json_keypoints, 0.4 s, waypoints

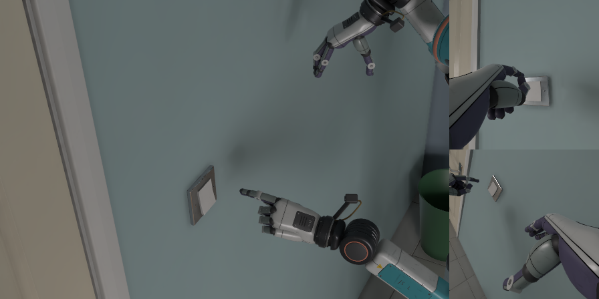R 378 60 1600, 0 0 -100, 100 0 0, 93, tips 15 -10 122, 21 103 119, 4 105 123, -13 105 119, -28 101 98. L 567 304 1417, 68 -60 -42, -65 -24 -72, 0, tips 33 -78 94, 29 -111 115, 5 -29 74, -8 -26 69, -19 -29 64. Camera 544 1484 2482, 6 -79 -61, -100 -3 -6
{"right": {"points": [377.8, 60.1, 1720.0, 321.1, 60.1, 1600.1, 434.2, 60.1, 1599.9], "thumb": [14.8, -9.7, 122.0], "index": [21.3, 103.4, 119.1], "middle": [3.9, 105.1, 122.9], "ring": [-12.6, 105.4, 119.5], "little": [-28.4, 101.5, 98.4]}, "left": {"points": [484.8, 375.3, 1468.0, 560.1, 301.2, 1410.3, 573.2, 306.0, 1424.6], "thumb": [33.1, -78.1, 94.2], "index": [29.2, -110.5, 115.5], "middle": [5.5, -28.6, 74.1], "ring": [-8.1, -26.2, 68.8], "little": [-19.1, -28.5, 64.1]}}

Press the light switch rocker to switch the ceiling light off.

{"right": {"points": [377.4, 60.8, 1720.1, 320.8, 60.7, 1600.2, 433.9, 60.7, 1600.1]}, "left": {"points": [472.7, 381.2, 1479.0, 547.7, 306.8, 1421.3, 560.8, 311.6, 1435.6], "thumb": [33.1, -78.1, 94.1], "index": [29.0, -110.3, 115.6], "middle": [5.4, -28.5, 74.3], "ring": [-8.2, -26.2, 68.6], "little": [-18.3, -28.5, 64.5]}}
